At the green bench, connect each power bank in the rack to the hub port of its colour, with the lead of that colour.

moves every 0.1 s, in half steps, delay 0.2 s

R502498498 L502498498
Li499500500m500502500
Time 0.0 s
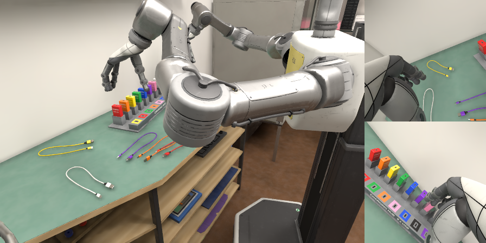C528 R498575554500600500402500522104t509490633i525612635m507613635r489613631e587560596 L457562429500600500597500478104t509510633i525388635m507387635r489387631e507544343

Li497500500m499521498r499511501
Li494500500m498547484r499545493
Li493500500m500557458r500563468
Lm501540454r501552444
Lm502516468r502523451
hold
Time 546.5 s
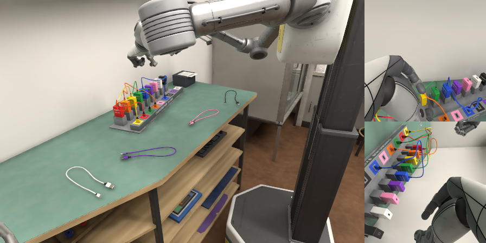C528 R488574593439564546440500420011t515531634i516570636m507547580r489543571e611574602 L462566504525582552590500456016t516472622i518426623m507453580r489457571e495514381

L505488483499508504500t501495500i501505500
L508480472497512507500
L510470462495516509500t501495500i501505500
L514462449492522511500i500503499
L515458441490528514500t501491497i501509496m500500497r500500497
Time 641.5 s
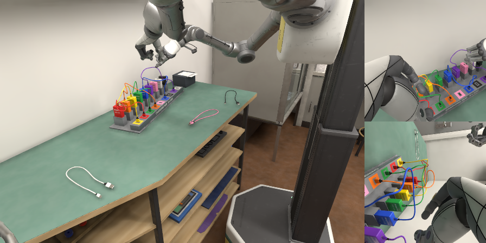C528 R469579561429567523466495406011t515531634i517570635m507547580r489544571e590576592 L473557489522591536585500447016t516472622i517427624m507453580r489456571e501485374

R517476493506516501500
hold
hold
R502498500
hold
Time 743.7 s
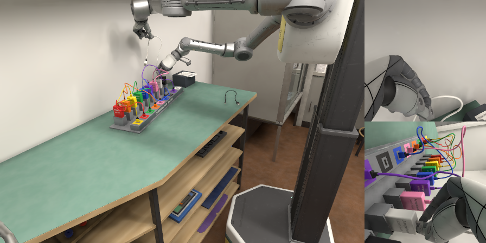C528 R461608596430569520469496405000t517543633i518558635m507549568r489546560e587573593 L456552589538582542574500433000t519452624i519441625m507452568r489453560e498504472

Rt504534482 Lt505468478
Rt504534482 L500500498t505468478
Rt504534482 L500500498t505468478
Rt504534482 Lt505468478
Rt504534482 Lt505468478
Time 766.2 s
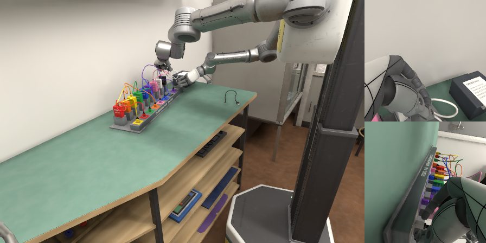C528 R490624599414545524468490406011t515531634i517569635m507547580r489543571e624578599 L477600597538582542574500433000t519452624i519441624m507452568r489453560e507525482

R554456495 L502484488t499503498i500501498m500501510r500503509
R561448500 L495472483t498509499i499495500m500500506r500501507
R566440509 L490452477t498513499i499490500m500500504r500501505
R568436519500500500500 L488432474t498513500i499489500m500500503r500501503
R558434533 L488416474t498511500i499490500e473436472
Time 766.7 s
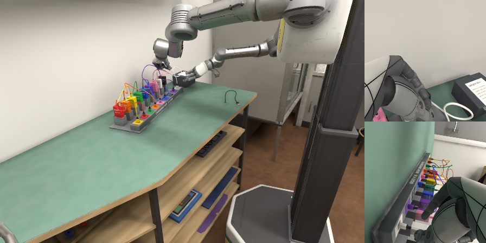C528 R504614598414545524468490406011t515531634i517569635m507547580r489543571e638572604 L475596594538582542574500433000t518458622i519439624m507453576r489455569e504523478

R548432545 L490406477t498510500i498490500m500500502e478428477
R539432552 L495418483t498510500i498490500m500499502e485442482
R531436556 L500440486t498511501i498490501e492458489
R521452543 L500466490t498510504i499490504
R515466528
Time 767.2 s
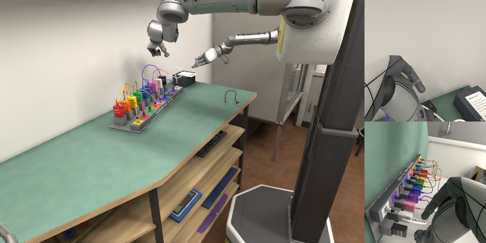C528 R518596610414545525468490406011t515531634i517569635m507547580r489543571e653558611 L471575590538582542574500433023t515476622i517422624m507453580r489457571e497507471

R508482513
hold
L505498495
hold
hold
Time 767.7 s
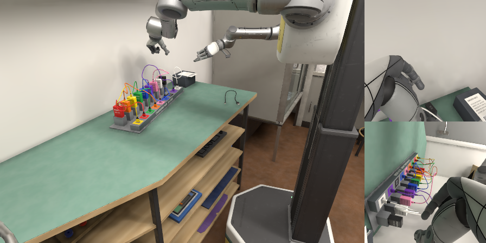C528 R521590616414545524468490406011t515531634i517569635m507547580r489543571e656554612 L471572589539582542574500433035t514484626i516413628m507453581r489457571e496503469

B498493496
B494481488
B489468479
B486460473
B485457472
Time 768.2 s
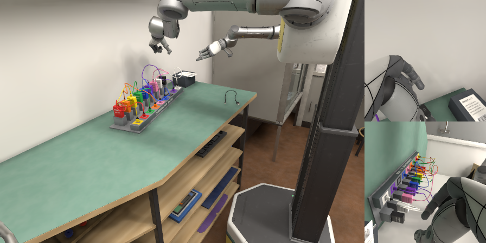C528 R524590619415545526466491406011t515531634i517569635m507547580r489543571e661554614 L474572593540582542573500431036t514485626i516413628m507453581r489457571e499503475

B487460474
B490469479
B494483488
hold
hold
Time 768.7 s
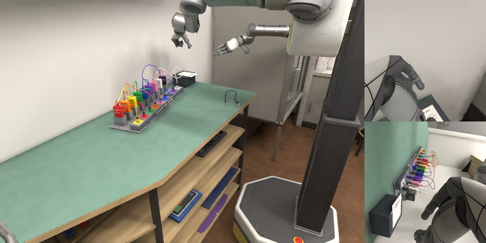C528 R557591648417545534457490410011t515531634i517569635m507547580r489543571e689554627 L505572628543583537565500424036t514485626i516413628m507453581r489457571e514503503

hold
hold
hold
hold
hold
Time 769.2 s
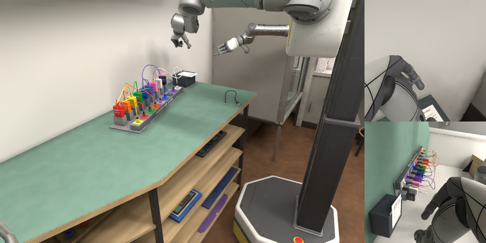C528 R556590647418545535457491410011t515531634i517569635m507547580r489543571e691554627 L504572626543582537565500424036t514485626i516413628m507453581r489457571e515503505

hold
hold
L503498495
L509500494t501497497i500503497
L516504489498498502500t502494496i501507496
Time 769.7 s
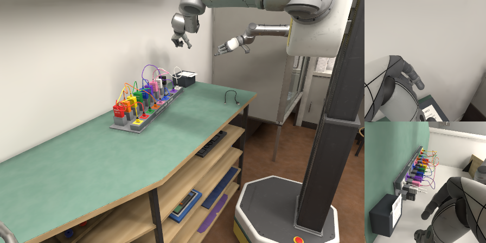C528 R557590647418545535457490410011t515531634i517569635m507547580r489543571e691554628 L504572627543582537565500424036t514485626i516413628m507453581r489457571e515503505

L527510479496494503500t502491497i501509497
L542518471496492503500t501492499i501510499
L554526461496490503500i501510500
L568534454494486503500t501496500i501506500e484548466
L577540451492484503500t501497500i501506500
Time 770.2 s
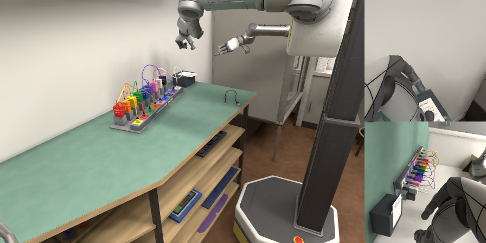C528 R557590647418545534457490410011t515531634i517569635m507547580r489543571e691554627 L511575623539584537569499428020t515475623i517425624m507453581r489457571e512506501

L585542450491484506500t501496500i501505500
L587544447491484506500t501495500e503544493
L587544447491482506500t501494500e509536505
L586544445491482506500t500497499i500503499m500500499e514536514
L584544446489484506500t500498500i499500500e520536521
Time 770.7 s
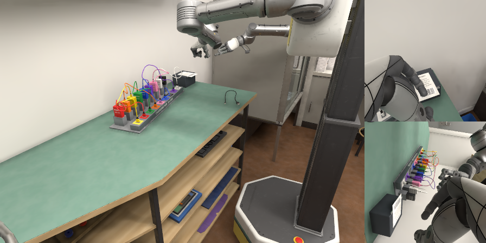C528 R557590647418545534457490410011t515531634i517569635m507547580r489543571e691554627 L532587609529588537580498440010t516469623i519433624m507453581r489457571e509520493

L586546445488484504500t500499500e525538526
L587548447488484504500i500499500m500500501e532542533
L587548447489484506500e536544537
L586548445489482506500e543546540
L583548448489482506500e547548539
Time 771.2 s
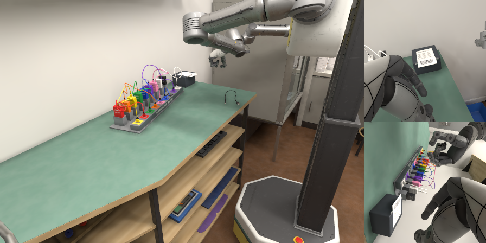C528 R557590647418545535457490410011t515531634i517569635m507547580r489543571e691554628 L555599595519592534589498455007t517466622i518433624m507453580r489457571e514530497

L577552453489484506500e551552536
L566556459489488506500e549552528
L551560467491490506500e546548521
L537560476494494503500e540550508
L522554484496496501500e531556491
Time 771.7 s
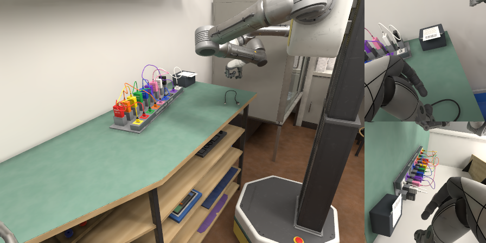C528 R557590647418545535457490410011t515531634i517569635m507547580r489543571e690554628 L574613583509595528595500469007t517466622i519433624m507453581r489457571e526544506

L511544490e522548484
L505530495e514530490
L501518496e508512497
hold
hold
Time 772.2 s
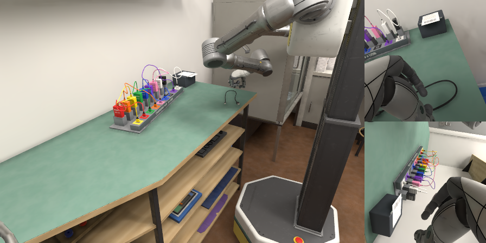C528 R557590647418545535457490410011t515531634i517569635m507547580r489543571e690554628 L578625580508596526596500471007t517466622i519433624m507453581r489457571e534557504

L500498498
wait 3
L500500500
L498500502
hold
hold
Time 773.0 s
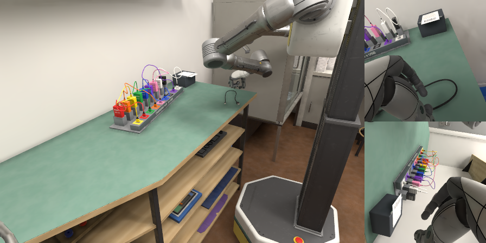C528 R557590647418545535457490410011t515531634i517569635m507547580r489543571e690554628 L578626580508596526596500471007t517466622i519433624m507453581r489457571e534557504

L500508498
L498520500502502500500e508522489
L498528500e513536480
L498532498500502500500e514530484
L498532498e511518492
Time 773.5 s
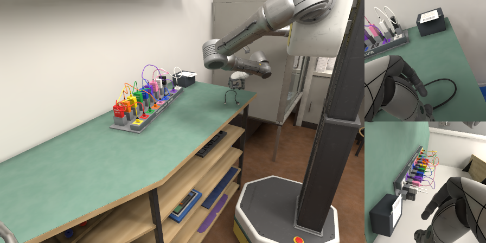C528 R557590647418545535457490410011t515531634i517569635m507547580r489543571e690554628 L578629581508596526596500471007t517466622i519433624m507453581r489457571e535559503

L500526498e508510497
L500518498
L502510498
L502504498
hold
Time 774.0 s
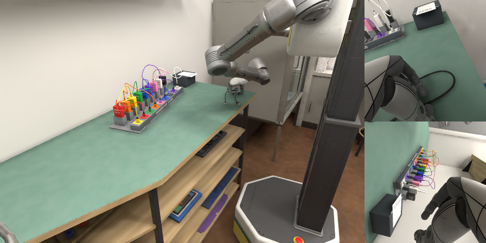C528 R557590647418545535457490410011t515531634i517569635m507547580r489543571e690554628 L577637582509596526595500470007t517466622i519433624m507453581r489457571e538564501

hold
Lt501498500i500502500
Lt501495500i500505500
Lt501495500
Lt501495500i501505500
Lt501495500i501505500
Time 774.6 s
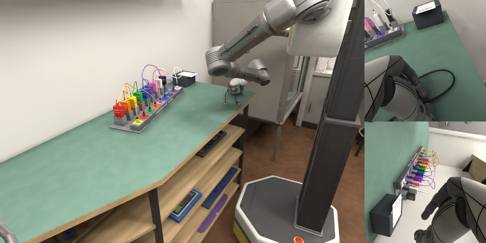C528 R557590647418545535457490410011t515531634i517569635m507547580r489543571e690554628 L577637582509596526595500470002t517463622i519436624m507453581r489457571e538565501

Lt501495500
Lt501495500i500505500
Lt501495498i501505498m500500499
Lt502485493i503514492m500500497r500500497
Lt502484493i503515491m500500496
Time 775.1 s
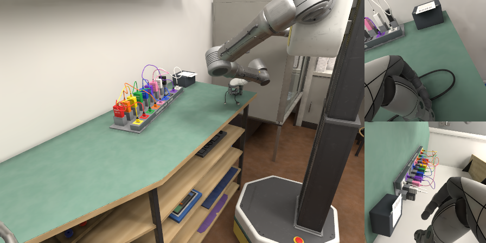C528 R557590647418545535457490410011t515531634i517569635m507547580r489543571e690554628 L577637582509596526595500470000t519456623i520442624m507453580r489457571e538565500

Lt502485493i503514492r500500497
L502490498t502485493m500500497r500500497
L502480498t502485493m500500497r500500497
L500466498t502485493m500500497r500500497
L499456496t502484493i503515491m500500497r500499497e485480507
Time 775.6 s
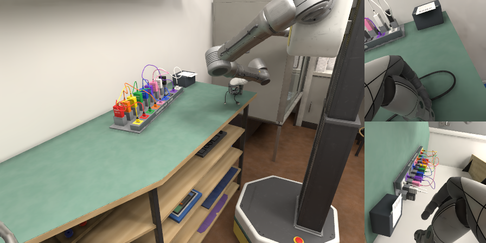C528 R557590647418545535457490410011t515531634i517569635m507547580r489543571e690554628 L577637582509596526595500470000t519455622i519443624m507453576r489457567e538565501

L499452496t502484493m500500497r500499497e485476509
L500452498t502483492i503516490m500500497r500499497e487480506
L502462500t502481491i503519489m500500497e493486505
L502474500t502481490i503519488m500500497r500499498e495490505
L502488498t502480489i503520487m500499498
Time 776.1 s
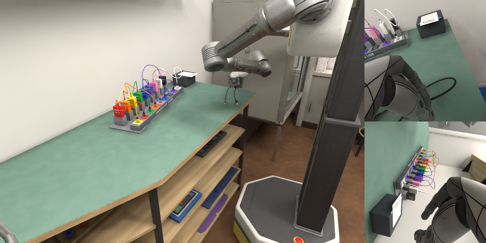C528 R557590647418545535457490410011t515531634i517569635m507547580r489543571e690554628 L577626581509596526595500470000t519455623i520442624m507453571r489456562e534560501

L501496496t503479489i504521487m500499498r500498499
Lt503479488i504521486
Lt503478488i505522485
Lt503477488i505522485
Lt503476487
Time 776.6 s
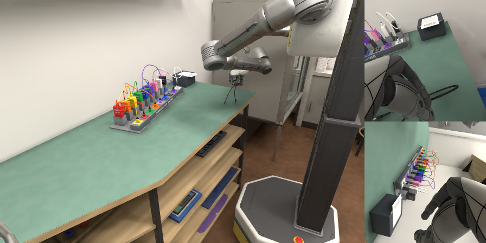C528 R557590647418545535457490410011t515531634i517569635m507547580r489543571e690554628 L577622581509596526595500470000t519455623i520443624m507452567r489453560e534559502

L500496498502502500500t503475487i505523484
L496490499502504500500t503475486i505523483
L489484498504504499500t503474485i505524482
L481474497506508497500t503474485i505525482
L473464498507512495500t504473484i506525481
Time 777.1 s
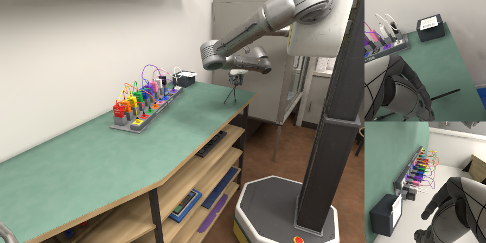C528 R557590647418545535457490410011t515531634i517569635m507547580r489543571e690554628 L576621582509596527595500468000t519455623i520443625m507452567r489453560e533558502

L465454500511514494500t504472484i506526481e453462471
L462446500513516494500t504472483i506526480e448454466
L456438503513518494500t504471483i506527480e445450458
L449428508513520492500t504471483i506527479e444444452
L445420513515520491500t504469481i507529477e446438452
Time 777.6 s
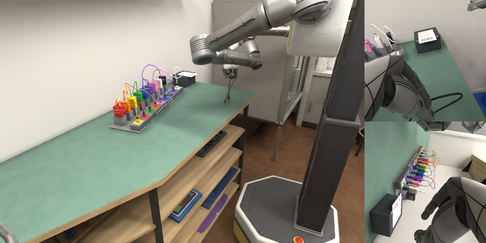C528 R557590647418545534457490410011t515531634i517569635m507547580r489543571e690554628 L568610582518592534590499456000t519455623i519443625m507452567r489453560e522550494

L444416519515520491500t504468480i507530476e452436455
L446416527513518492500t504468480e464438467
L449418533509514494500t504468480e472436480
L452420540508510497500t504469480e481436497
L453420546508508497500t504469480e487434506
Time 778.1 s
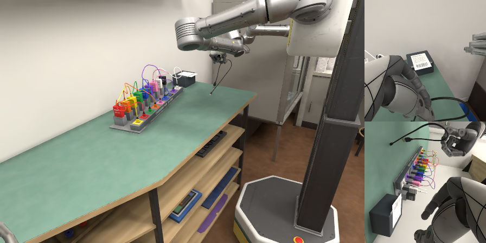C528 R557590647418545534457490410011t515531634i517569635m507547580r489543571e691554628 L555590588530587540581498442000t519454623i520443625m507452567r489453560e508533483

L456418552506506497500t504468480
L458420555504504497500t504468480
L459422557t504469480
L459422557502502500500t504469480e509434533
L456424554504502499500t504468480e509436531
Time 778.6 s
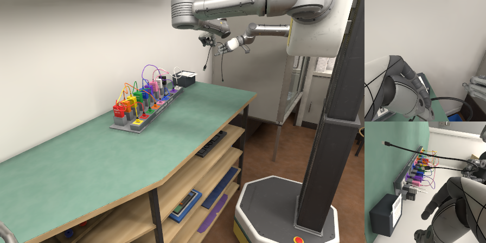C528 R557590647418545535457490410011t515531634i517569635m507547580r489543571e691554628 L541566604536584541576499436000t519454623i520443625m507452567r489453560e505515485

R499496494 L451428547504502499500t504468480
R488494488 L447436537t504468480
R474490480500500498500 L440442528t504469480
R457486471499502494500 L432448517502502500500t504469480e507460507
R439484459501502492500 L426456508t504468480e506462501
